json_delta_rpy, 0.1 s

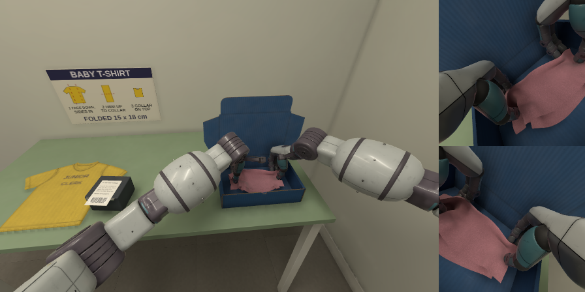R 824 -309 814, 0 0 -100, 99 15 0, 27, tips 22 34 153, 30 82 155, 6 82 154. L 822 -131 809, 0 0 -100, -98 18 0, 28, tips 21 -34 153, 30 -82 155, 6 -82 154. Base. Head -5 35. Camera 232 -8 1381, 82 -7 -57, -9 -100 0

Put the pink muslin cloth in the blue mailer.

{"right": {"position": {"x": -0.5, "y": -0.5, "z": 3.0}}, "left": {"position": {"x": 0.0, "y": 0.7, "z": 4.1}, "rotation": {"roll": 0.0, "pitch": 0.0, "yaw": -0.3}, "grip": 0.24}}
